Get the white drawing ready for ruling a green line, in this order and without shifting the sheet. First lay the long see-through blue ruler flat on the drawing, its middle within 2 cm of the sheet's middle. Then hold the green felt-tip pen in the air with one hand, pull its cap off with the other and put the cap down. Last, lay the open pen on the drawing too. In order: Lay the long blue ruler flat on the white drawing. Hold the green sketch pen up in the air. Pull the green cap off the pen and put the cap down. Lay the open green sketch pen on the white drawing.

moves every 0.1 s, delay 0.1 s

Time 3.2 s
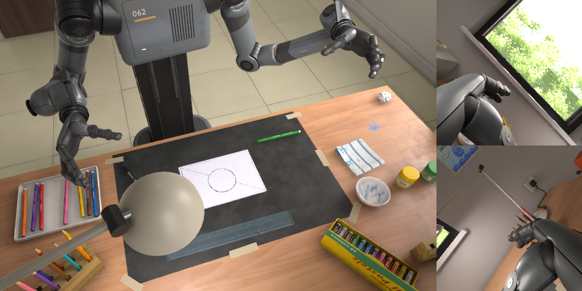C552 R434636350587505451450511414096t517487622i529606624m506607625r482607621e370674466 L579619410446501416417513554096t517513622i529394624m506393625r482393621e528681497

hold
Lm500502500
Lm500519499r501511502
Lm500544486r504542495
Li500501500m500556464r505564468
Lm500543457r504554450
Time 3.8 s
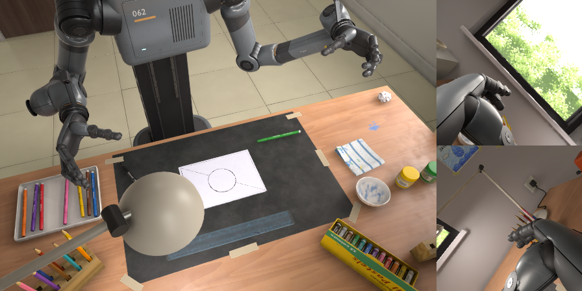C552 R434636350587505451450511414096t517487622i529606624m506607625r482607621e370674466 L579619410446501416417513554087t517513622i529394624m506425618r484420621e528681497

Lm500520467r501526455
Lr500505476
Lm500502493r500501492
Lm500501496r500500495
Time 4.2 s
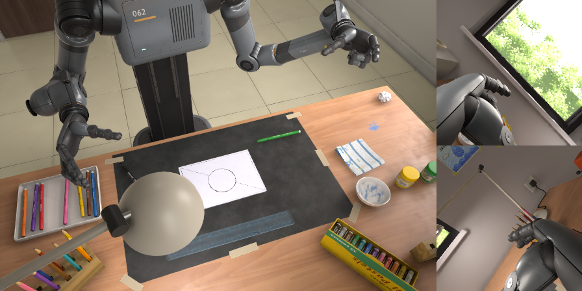C552 R434636350587505451450511414096t517487622i529606624m506607625r482607621e370674466 L579619410446501416417513554071t517513622i529395624m506456578r487461571e528681497

Rm500498500 Lr500499496
Rm500481499r501490501
Rm500456486r504458495
Ri500499500m500444464r505436468
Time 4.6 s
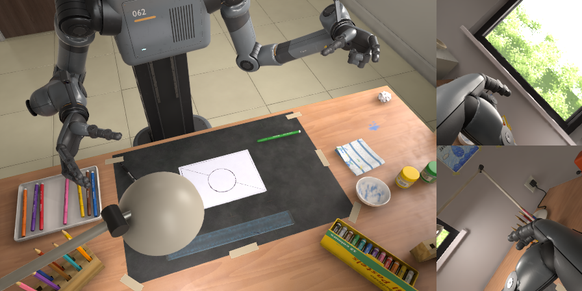C552 R434636350587505451450511414092t517487622i529606624m506587623r483593622e370674466 L579619410446501416417513554071t517513622i529395624m506457576r487460567e528681497

Rm500456457r504447448
Rm500480467r501474453
Rr500496474
Rm500498493r500500492
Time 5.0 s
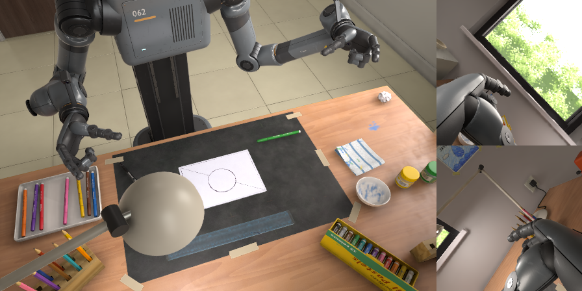C552 R434636350587505451450511414071t517487622i529605624m506544581r487540572e370674466 L579619410446501416417513554071t517513622i529395624m506457576r487460567e528681497

Ri500499501m500499496r500500497
R502501499500499501500t500506502i499489502m500500497
R505502498500499503500t500511502i498483500
R512503496501497507500t500512502i499486499
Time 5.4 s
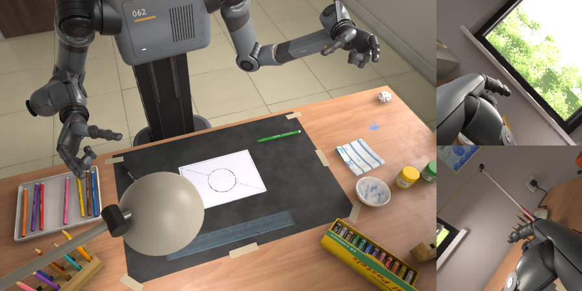C552 R435637350587507451451510413061t517492623i528595625m506544575r487540567e370674464 L579619410446501416417513554071t517513622i529395624m506457576r487460567e528681497

R520505493502495512500t500511500i499490493
R525507491503494515500t500510494i499490486
R527508490503494517500t500509491i499491486
R528508489503494518500t500511485i500497493
